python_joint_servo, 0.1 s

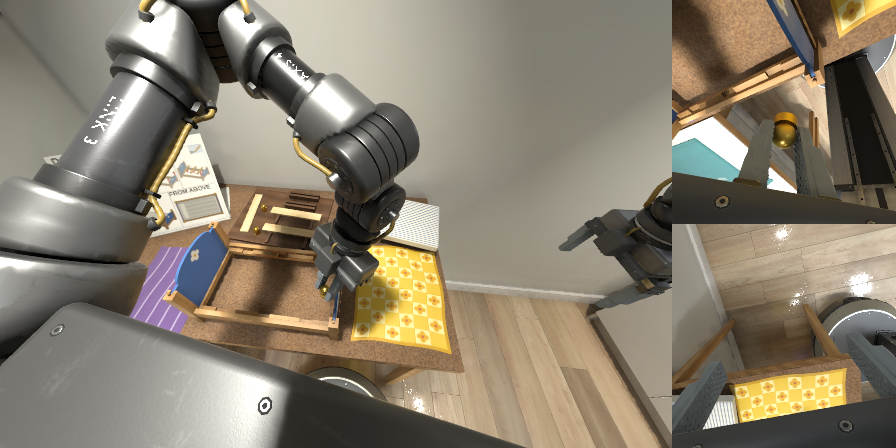R joints 127 54 -125 117 -78 17 47, 450 -397 243, 0 0 -100, -98 -18 0, 110. L joints 117 2 -104 128 -65 36 1, 291 83 233, -29 24 -93, -57 -82 -4, 20. Torso joints 727. Base. Camera 124 19 638, 62 17 -77, 26 -97 0
right.servo_j([2.223, 0.950, -2.182, 2.039, -1.354, 0.299, 0.827])
right.gripper.move(0.110)
left.servo_j([2.039, 0.030, -1.822, 2.226, -1.135, 0.620, 0.011])
left.gripper.move(0.020)
torso.move(0.727)
base.move(0.000, 0.000, 0.000)

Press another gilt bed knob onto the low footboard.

right.servo_j([2.222, 0.948, -2.182, 2.036, -1.353, 0.299, 0.825])
left.servo_j([1.975, -0.073, -1.850, 2.200, -1.127, 0.572, -0.074])
left.gripper.move(0.000)
